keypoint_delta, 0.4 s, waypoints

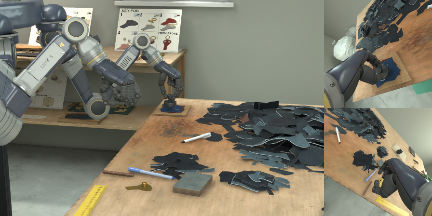R -110 359 1360, 0 100 0, 99 0 -12, 10, tips 18 29 106, 18 65 108, 6 43 74, -10 40 66, -22 39 59. L 33 471 1976, 0 100 0, -99 0 10, 15, tips 15 -30 124, 25 -60 126, 6 -61 125, -10 -43 56, -22 -42 51. Base. Camera 532, 0 25 97, 100 0 0

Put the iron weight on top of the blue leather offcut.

R500500500495500500504500499t500500500i500501499m500500500r500500500l500500500 L501503500514501499484501502t502481494i498510497m500509496r500500500l501501501 B500501500
